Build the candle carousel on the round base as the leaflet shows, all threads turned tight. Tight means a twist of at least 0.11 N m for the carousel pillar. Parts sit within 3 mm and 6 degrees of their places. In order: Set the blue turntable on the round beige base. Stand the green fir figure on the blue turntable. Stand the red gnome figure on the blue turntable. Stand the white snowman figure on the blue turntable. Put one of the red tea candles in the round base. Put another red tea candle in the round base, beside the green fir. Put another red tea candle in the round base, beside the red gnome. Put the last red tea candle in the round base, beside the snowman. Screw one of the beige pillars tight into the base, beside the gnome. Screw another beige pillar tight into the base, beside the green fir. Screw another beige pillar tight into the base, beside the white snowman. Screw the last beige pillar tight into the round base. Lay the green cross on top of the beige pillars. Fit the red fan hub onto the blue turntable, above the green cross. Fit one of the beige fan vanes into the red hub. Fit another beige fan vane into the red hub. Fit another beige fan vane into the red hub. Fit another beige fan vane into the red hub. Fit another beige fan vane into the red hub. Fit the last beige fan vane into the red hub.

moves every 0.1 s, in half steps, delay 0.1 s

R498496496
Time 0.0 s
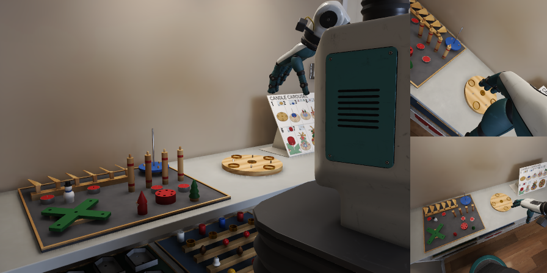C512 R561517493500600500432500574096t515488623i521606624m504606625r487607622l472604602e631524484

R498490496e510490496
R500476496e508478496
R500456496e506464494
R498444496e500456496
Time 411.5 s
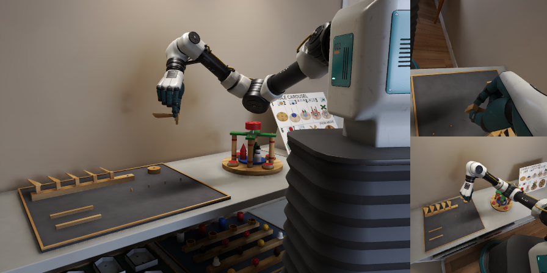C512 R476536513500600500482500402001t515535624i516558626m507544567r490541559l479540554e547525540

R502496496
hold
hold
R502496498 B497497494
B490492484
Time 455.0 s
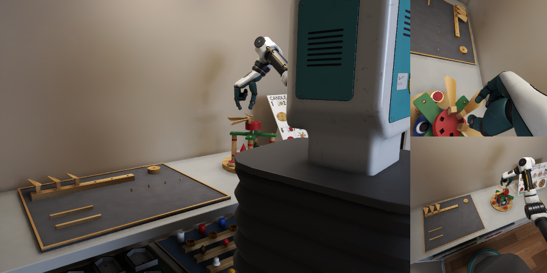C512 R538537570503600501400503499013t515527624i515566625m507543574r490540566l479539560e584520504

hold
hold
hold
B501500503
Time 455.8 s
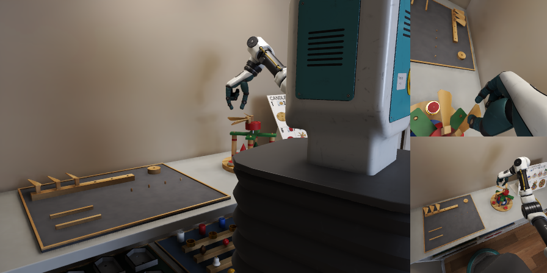C512 R528537568502600500400502496013t515527624i515566625m507543574r490540566l479539560e579521505

R496498498 B513510556
B515511565
B516512572
B516513575
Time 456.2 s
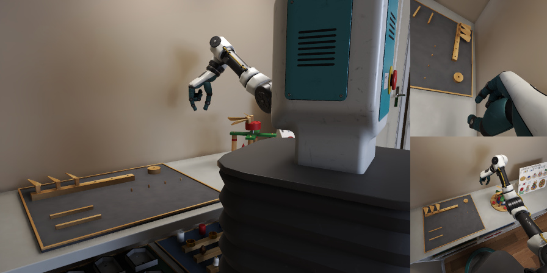C512 R490537560502600500402502479013t515527624i515566625m507543574r490540566l479539560e553521507

B517514577
B517514578
B517513577
B516512572
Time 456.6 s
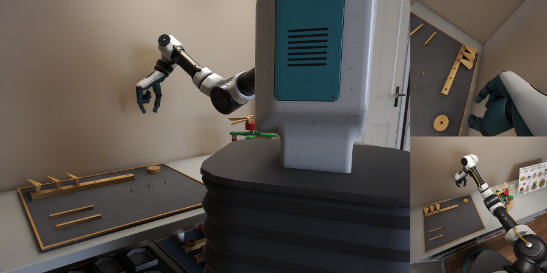C512 R450537544502600501408502460013t515527624i515566625m507543574r490540566l479539560e519521504

B515511565
B513510557
B511508547
B508506536
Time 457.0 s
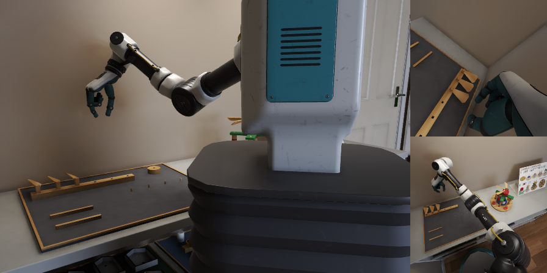C512 R412537518502600501419503441013t515527624i515566625m507543574r490540566l479539560e491521495

B505504524
B502502511
hold
hold
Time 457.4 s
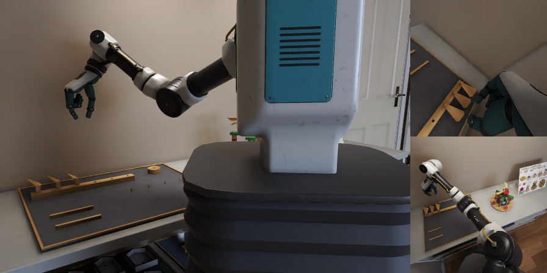C512 R402537509502600501423503436013t515527624i515566625m507543574r490540566l479539560e480521489

hold
hold
R498524490500502500500
R495552484498504500500
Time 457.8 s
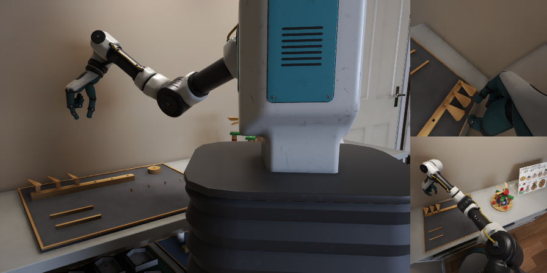C512 R402537509502600501423502437013t515527624i515566625m507543574r490540566l479539560e480521489

R493580478498504500500
R491590474498504500500
R489598473498506500500
R489598473496506502500
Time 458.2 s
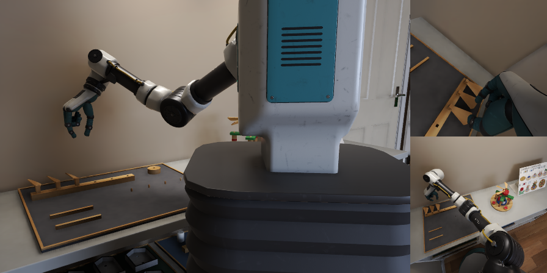C512 R401551506502600500421502438013t515527624i515566625m507543574r490540566l479539560e483528487

R489598473496506502500
R491594474498506502500
R493580478
R495560484500504500500
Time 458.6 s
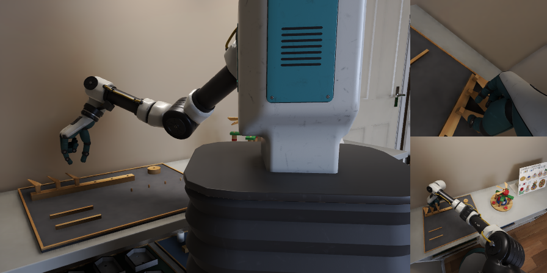C512 R398574501502600497418500442013t515527624i515566625m507543574r490540566l479539560e484536482

R500532492
hold
R502496498500500502500
R502494498
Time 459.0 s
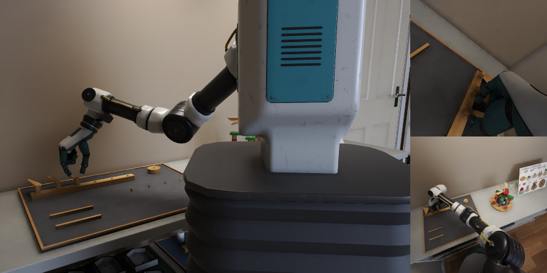C512 R397580499502600497418500443013t515527624i515566625m507543574r490540566l479539560e485538479

hold
R502506496
R502524496
R502530496t500503499i500498499
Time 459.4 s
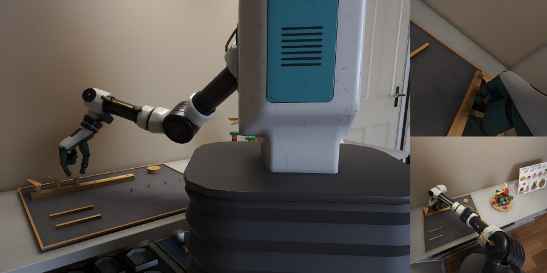C512 R397581499501600497418499443013t515527624i515566625m507543574r490540566l479539560e485538479

R504520498t500506499i500494499m500500497r500500498l500500498
R502506498t500502500i500499500m499500500r499500500l501500500
Rt500504499i500497499m500500498r500500499l500500499
Rt500497501i500502501m500500502r500500501l500500501
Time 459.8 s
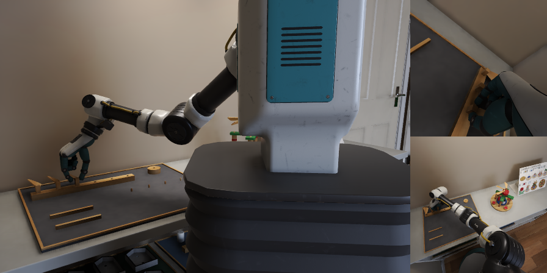C512 R397586499501600497418499443007t515531624i516563625m506543573r490540565l479539559e485539478

Rt500502500i500498500m500501500l500500499
Ri500499501m500500501r500500501l500500501
Rt500504500i500496500
Ri500496500m500500501
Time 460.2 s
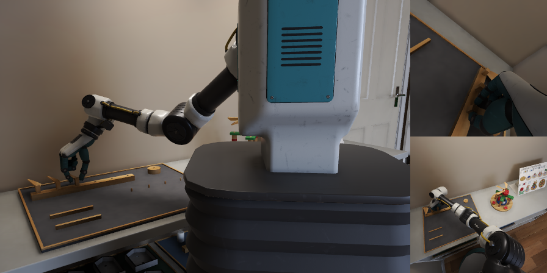C512 R397586499501600497418499443005t516532624i516562625m506544574r490540566l478539559e485539478

Rt499503500i500495500
Rt499498500i500496500
Rt500499500i500499500
Rt501505499i501496499m500500499r500500499l501500499
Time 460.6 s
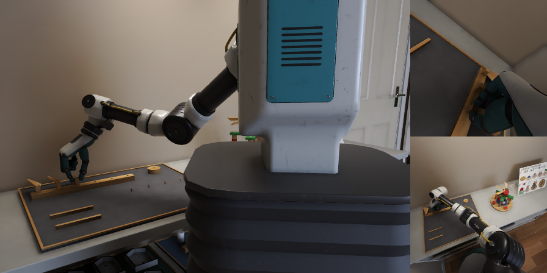C512 R397586499501600497418499443003t515532624i516558626m506544574r490540566l478539560e485539478

Ri501495498m500500497r500500497l501500497
Rt500507498
Rt500506499i501494498m500500497r500500497l500500497
Rm500500497r500500497l500500498
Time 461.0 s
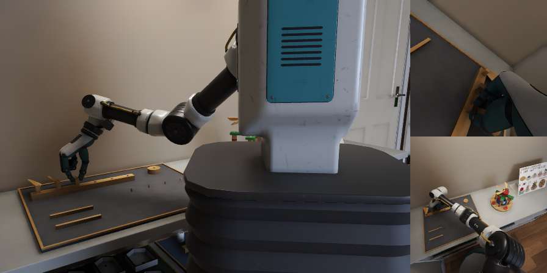C512 R397586499501600497418499443001t515534624i516557625m506544572r490540563l479539557e484539478

Rm500500497l500500498
Rm500500497r500501498l500501498
hold
hold
Rm500500498r500501499
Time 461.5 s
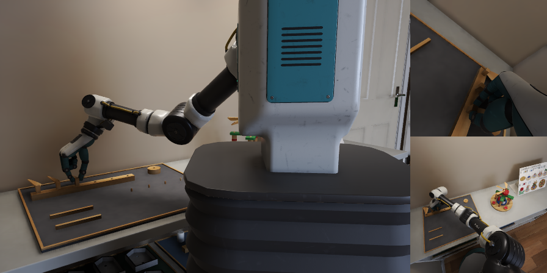C512 R397586499501600497418499443001t515534625i516557625m506544568r490541560l478540554e485539478

R500496498
hold
hold
hold
R502474498502502500500
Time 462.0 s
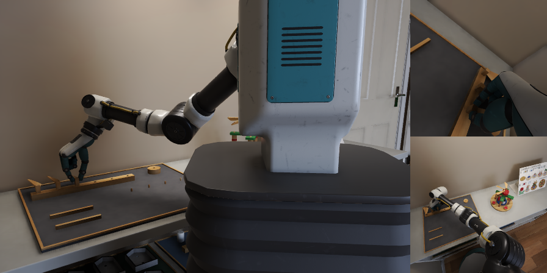C512 R397586499501600497418499443002t515534625i516557625m507544566r490541559l478540554e484539478

R504448500502504500500
R510426509502516500500
R519418519502528500500
R523416525502538500500
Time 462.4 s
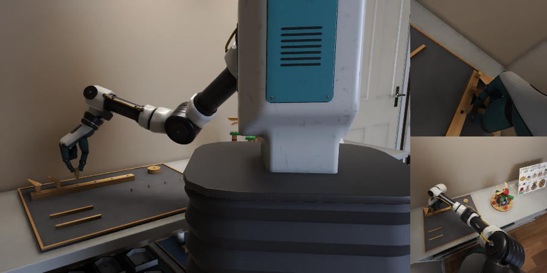C512 R398576500501600498414500449002t515534625i516557625m507544566r490541559l478540554e486539480

R525422527500540500500
R525426527500542500500
R525426527500542500500
R525426525502542500500
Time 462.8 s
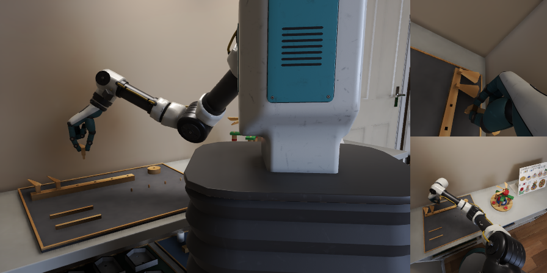C512 R402563506501600499404500471002t515534625i516557625m507544566r490541559l478540554e494539486

R525426527502542500500
R525428527502542500500
R525428527500542500500
R525428525500542500500
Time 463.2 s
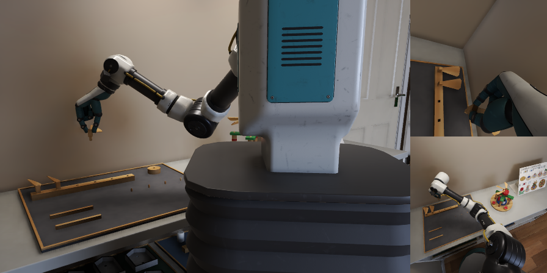C512 R407547512500600500400500504001t515534625i516557625m507544566r490541559l478540554e498537491

R525426527502540500500
R521436523502534500500t501506498i500495499
R517448517502528500500
R510470507500516500500
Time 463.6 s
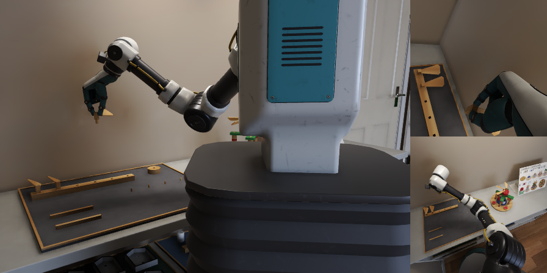C512 R412535518500600500404500529001t515534624i516558626m507544566r490541559l478540554e499533495

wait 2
R502496498
hold
B499500498
B498498489
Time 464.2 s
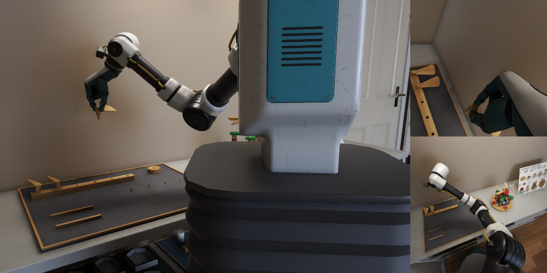C512 R412532518500600500406500534001t515535624i516558626m507544566r490541559l478540554e498532495

B495496477
B492495464
B489493453
B487491443
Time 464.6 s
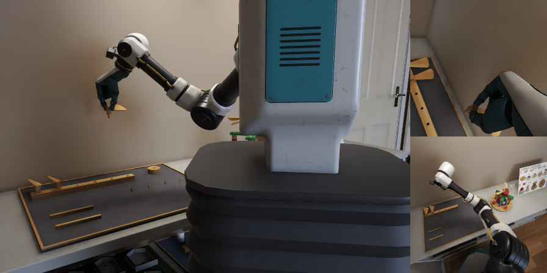C512 R422533527500600500408500539001t515535624i516558626m507544566r490541559l478540554e507532499

B486490436
B484490429
B483490425
B482489422
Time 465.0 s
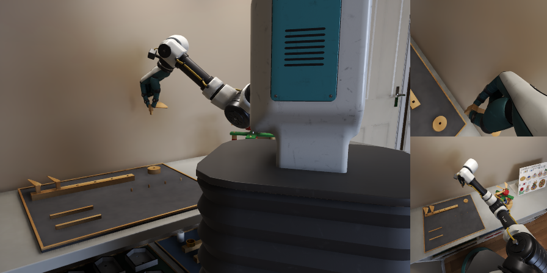C512 R457532548500600500417500556001t515535624i516558626m507544566r490541559l478540554e534532505

B482489420
B483489422
B484490428
B485490434
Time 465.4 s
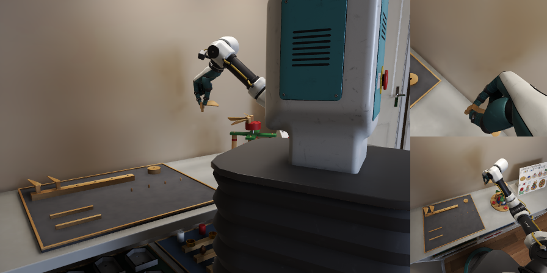C512 R503532565499600500432500573001t515535624i516558626m507544566r490541559l478540554e568532505

B487491442
B489492450
B491494461
B494496473
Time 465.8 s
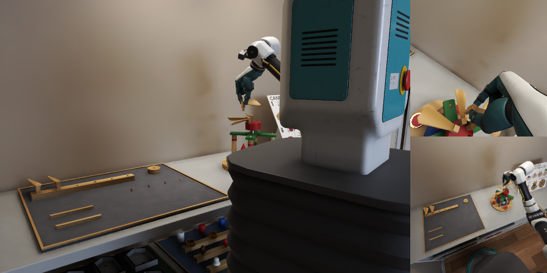C512 R541532570499600500446500584001t515535624i516558626m507544566r490541559l478540554e594532499

R496496498500500498500 B497498486
hold
hold
hold
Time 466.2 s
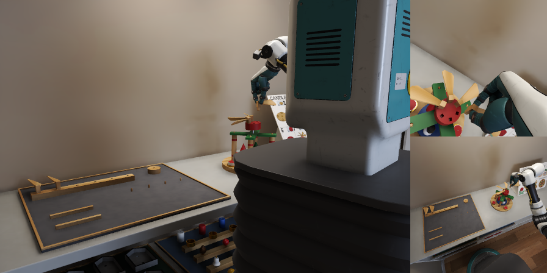C512 R552532570500600500451500587001t515535624i516558626m507544566r490541559l478540554e601532497

R502498498
hold
hold
hold
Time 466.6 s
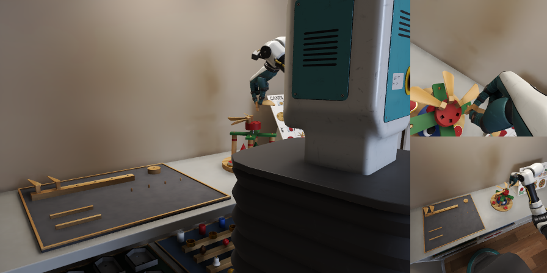C512 R552532570500600500451500587001t515535624i516558626m507544566r490541559l478540554e601532497

hold
R498516496502498498500
R498536496504498498500
R496546496504498498500t500505499i501494498
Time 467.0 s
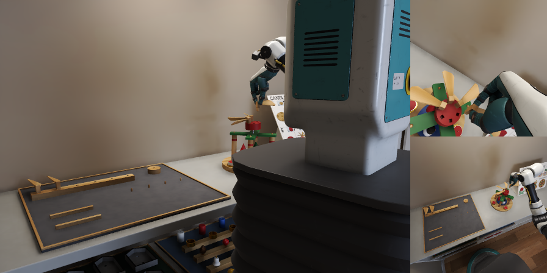C512 R552533570501600500450500587001t515535624i516558626m507544566r490541559l478540554e601532497

R498540498504498498500
R498524498
hold
hold
